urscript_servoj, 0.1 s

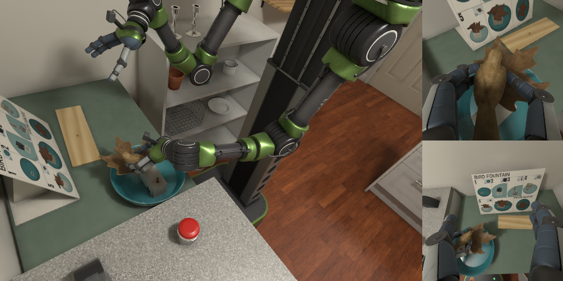R joints 8 15 133 47 -99 91, 600 -201 1218, 76 0 -65, 1 -100 1, 126, tips 0 -75 146, 12 74 147, -12 74 147. L joints -14 7 91 56 -82 42, 583 -42 941, 58 -48 -65, -66 -75 -4, 41, tips 0 29 144, 12 -29 146, -12 -30 147. Torso joints 704. Base. Camera 802 470 1650, -52 -47 -72, -79 58 19
servoj([0.1466, 0.2665, 2.3135, 0.8201, -1.7365, 1.5967]) # right
rq_move(0) # right
set_thumb([0.000, -0.075, 0.146]) # right
set_index([0.012, 0.074, 0.147]) # right
set_middle([-0.012, 0.074, 0.147]) # right
servoj([-0.2409, 0.1256, 1.5906, 0.9756, -1.4246, 0.7361]) # left
rq_move(172) # left
set_thumb([0.000, 0.029, 0.144]) # left
set_index([0.012, -0.029, 0.146]) # left
set_middle([-0.012, -0.030, 0.147]) # left
set_torso([0.704])
set_base([0.000, 0.000, 0.0000])

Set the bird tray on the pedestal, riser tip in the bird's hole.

servoj([0.1468, 0.2657, 2.3147, 0.8196, -1.7367, 1.5969]) # right
set_index([0.012, 0.073, 0.147]) # right
set_middle([-0.012, 0.075, 0.147]) # right
servoj([-0.1508, 0.1233, 1.6089, 0.9872, -1.4909, 0.7095]) # left
rq_move(202) # left
set_thumb([0.000, -0.001, 0.132]) # left
set_index([0.012, -0.004, 0.138]) # left
set_middle([-0.012, -0.004, 0.138]) # left
set_base([0.000, 0.000, -0.0002])
